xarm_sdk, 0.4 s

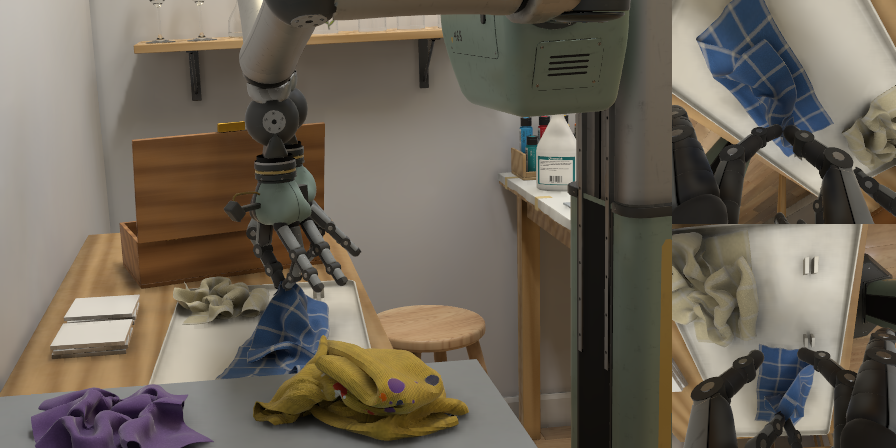R 395 -139 101, 1 0 -100, -99 17 -1, 38, tips 0 -33 145, 23 98 133, 0 23 146, -23 103 129. L 427 -17 101, -1 1 -100, 50 -86 -1, 0, tips 0 9 144, 23 -103 129, 0 -9 146, -23 -101 131. Base. Camera 666 1471 511, -21 -95 -22, -97 22 -5
right.set_servo_cartesian([394.9, -138.6, 100.8, -179.4, 0.2, -99.8])
right.set_gripper_position(259)
right.move_thumb(0.0, -32.8, 144.9)
right.move_index(23.0, 97.9, 133.3)
right.move_middle(0.0, 23.3, 146.3)
right.move_ring(-23.0, 102.5, 129.3)
left.set_servo_cartesian([427.0, -17.1, 100.6, -179.3, 0.1, 30.3])
left.set_gripper_position(1)
left.move_thumb(0.0, 8.7, 144.1)
left.move_index(23.0, -102.6, 129.2)
left.move_middle(0.0, -9.2, 146.2)
left.move_ring(-23.0, -101.0, 130.6)
base.move(0.0, 0.0, 0.0)

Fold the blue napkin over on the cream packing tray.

right.set_servo_cartesian([401.2, -132.3, 94.6, -179.4, 0.2, -99.8])
right.set_gripper_position(272)
right.move_thumb(0.0, -29.9, 144.9)
right.move_index(23.0, 103.9, 127.3)
right.move_middle(0.0, 27.5, 146.8)
right.move_ring(-23.0, 103.3, 129.0)
left.set_servo_cartesian([408.1, -5.5, 108.7, -179.3, -0.1, 42.2])
left.set_gripper_position(0)
left.move_thumb(0.0, 6.2, 143.1)
left.move_index(23.0, -102.6, 129.3)
left.move_middle(0.0, -4.9, 144.6)
left.move_ring(-23.0, -103.3, 128.4)
